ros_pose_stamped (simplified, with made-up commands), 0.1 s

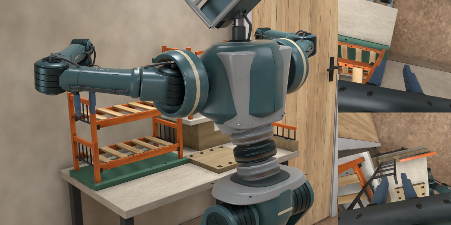R 461 -608 1067, 0 -2 -100, -100 0 0, 30. L 449 287 1080, 1 1 -100, 0 100 1, 40. Base. Camera -863 927 1406, 78 -58 -23, -61 -79 -4
right_pose: {position: {x: 0.4614, y: -0.6081, z: 1.0671}, orientation: {x: 0.708, y: -0.706, z: 0.007, w: 0.007}}
right_gripper: {position: 0.0297}
left_pose: {position: {x: 0.4492, y: 0.2865, z: 1.0803}, orientation: {x: -0.002, y: 1.000, z: 0.005, w: 0.003}}
left_gripper: {position: 0.0397}
base: {forward: 0.0000, left: 0.0000, turn_left: 0.000}

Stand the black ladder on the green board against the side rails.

right_pose: {position: {x: 0.4621, y: -0.6075, z: 1.0651}, orientation: {x: 0.708, y: -0.706, z: 0.007, w: 0.007}}
left_pose: {position: {x: 0.4492, y: 0.2865, z: 1.0801}, orientation: {x: -0.001, y: 1.000, z: 0.005, w: 0.003}}
